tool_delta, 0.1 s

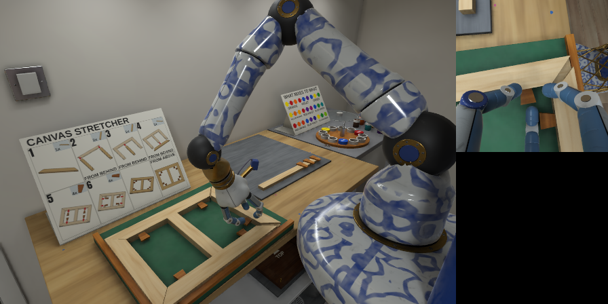R 43 466 612, 40 87 29, 15 25 -96, 31, tips 0 -24 147, 21 12 147, -20 11 147. Base. Camera 1325, -1 42 91, 100 2 0

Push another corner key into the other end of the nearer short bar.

R506494492500496502503t500498500i501500500m498501500 B500500500
